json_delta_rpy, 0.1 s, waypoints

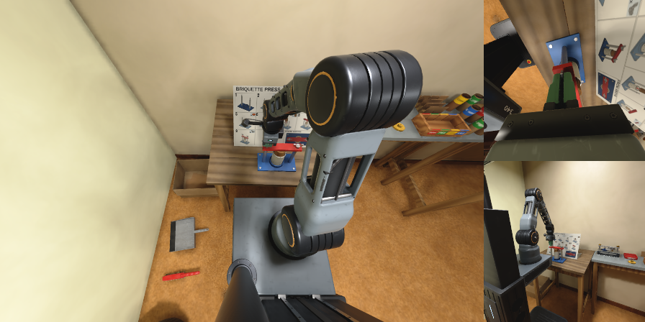R 409 57 998, 0 0 -100, 99 -10 0, 4. Base. Head 0 62. Camera 4 166 1593, 47 0 -88, 0 -100 0

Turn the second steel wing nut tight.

{"arm": {"position": {"x": 0.1, "y": -0.1, "z": 0.1}, "rotation": {"roll": 0.0, "pitch": 0.0, "yaw": -0.4}, "grip": 0.22}, "head": {"pan": 0.0, "tilt": -0.1}}
